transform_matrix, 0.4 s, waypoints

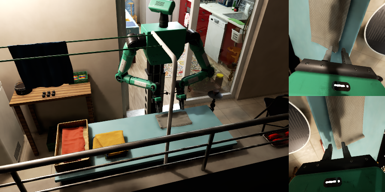R 328 -101 842, 49 0 -87, 87 -1 49, 31. L 335 111 840, 48 1 -88, -88 1 -48, 31. Base. Camera 1685 -582 2013, -79 21 -58, 25 97 1
right matrix: 0.005 0.873 0.488 0.328 1.000 -0.008 0.004 -0.101 0.007 0.488 -0.873 0.842; gripper: 0.031
left matrix: -0.007 -0.877 0.481 0.335 -1.000 0.012 0.008 0.111 -0.013 -0.481 -0.877 0.840; gripper: 0.031
base: 0.000 0.000 0.000

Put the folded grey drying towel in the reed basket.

right matrix: 0.005 0.992 0.127 0.347 1.000 -0.006 0.005 -0.099 0.006 0.127 -0.992 0.836; gripper: 0.034
left matrix: -0.013 -0.992 0.127 0.359 -1.000 0.014 0.010 0.109 -0.012 -0.127 -0.992 0.834; gripper: 0.034
